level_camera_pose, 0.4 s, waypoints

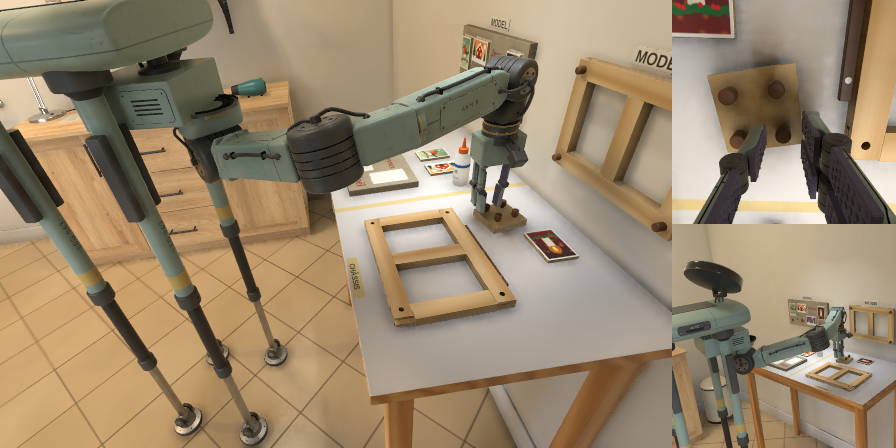R 281 428 650, 0 100 1, -99 0 -13, 30. Base. Camera 478, -6 58 81, 99 10 0
R570607412500600501401500487030 B500500500

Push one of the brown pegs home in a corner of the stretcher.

R570609413500600500401500487030
